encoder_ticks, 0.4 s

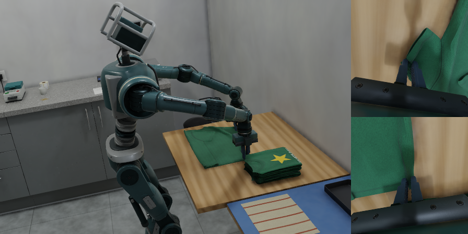R joints 82 33 -113 79 -93 62 -41, 509 -195 14, 1 0 -100, 100 0 1, 9. L joints 76 10 -105 46 92 -69 -53, 584 110 14, 0 1 -100, -100 0 0, 10. Torso joints 453. Base. Camera -84 -1768 970, 16 91 -39, 97 -22 -11
2980,2419,768,2950,994,2757,1577,9,2918,2158,857,2566,3093,1266,1446,10,453,0,0,2048

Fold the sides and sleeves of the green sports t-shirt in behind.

2977,2422,764,2958,989,2754,1585,4,2916,2165,854,2584,3090,1266,1457,5,452,0,0,2048
